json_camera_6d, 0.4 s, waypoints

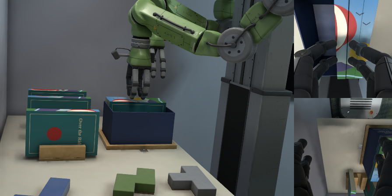R 16 -98 1377, -9 98 19, 32 21 -93, 126, tips 18 -74 147, 18 74 147, -18 74 147, -18 -74 147. L -34 -15 1195, -9 97 23, -26 -25 93, 21, tips 18 18 146, 18 -19 147, -18 -18 147, -18 18 146. Camera 372, 9 -98 -19
{"right": {"position": [0.016, -0.098, 1.377], "rotation": [0.945, 0.019, 0.326, 0.315, 0.209, -0.926], "gripper": 0.126, "thumb": [0.018, -0.074, 0.147], "index": [0.018, 0.074, 0.147], "middle": [-0.018, 0.074, 0.147], "ring": [-0.018, -0.074, 0.147]}, "left": {"position": [-0.034, -0.015, 1.195], "rotation": [-0.961, -0.022, -0.275, -0.261, -0.250, 0.932], "gripper": 0.021, "thumb": [0.018, 0.018, 0.146], "index": [0.018, -0.019, 0.147], "middle": [-0.018, -0.018, 0.147], "ring": [-0.018, 0.018, 0.146]}}

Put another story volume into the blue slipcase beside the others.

{"right": {"position": [0.015, -0.098, 1.378], "rotation": [0.945, 0.018, 0.326, 0.316, 0.209, -0.926], "gripper": 0.126, "thumb": [0.018, -0.074, 0.147], "index": [0.018, 0.074, 0.147], "middle": [-0.018, 0.074, 0.147], "ring": [-0.018, -0.074, 0.147]}, "left": {"position": [-0.188, -0.041, 1.220], "rotation": [-0.957, -0.027, -0.289, -0.277, -0.208, 0.938], "gripper": 0.036, "thumb": [0.018, 0.026, 0.146], "index": [0.018, -0.026, 0.146], "middle": [-0.018, -0.026, 0.147], "ring": [-0.018, 0.026, 0.146]}}
